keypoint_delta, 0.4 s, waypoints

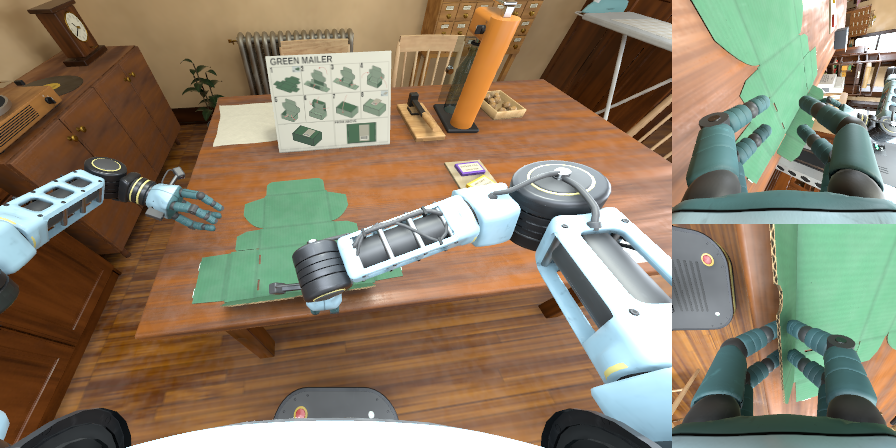R -27 513 213, -3 97 26, -11 -26 96, 0, tips 18 -5 130, 19 9 130, -19 11 129, -19 -6 128. L -297 461 383, 86 50 -8, 47 -86 -20, 29, tips 19 23 131, 19 -22 131, -19 -23 131, -19 23 131. Base. Head 0 52. Camera 558, 0 79 62, 100 0 0

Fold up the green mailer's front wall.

R516490501478499498479499498t500525482i500463472m500467477r500531476 L488519504507485513505496493t500500500i500500500m500500500r500500500 B500500500
